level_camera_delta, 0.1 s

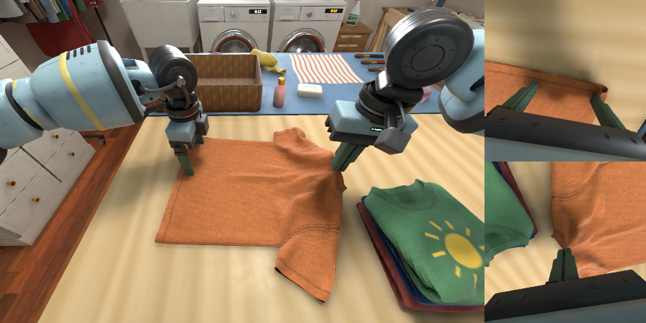R 192 289 253, -8 100 1, -99 -8 8, 2. L -121 359 346, 0 100 0, 8 0 100, 100. Base. Camera 1173, 0 74 67, 100 0 0

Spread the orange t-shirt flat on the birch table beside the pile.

R507516499500500507498 L500503500500500500500 B500500500
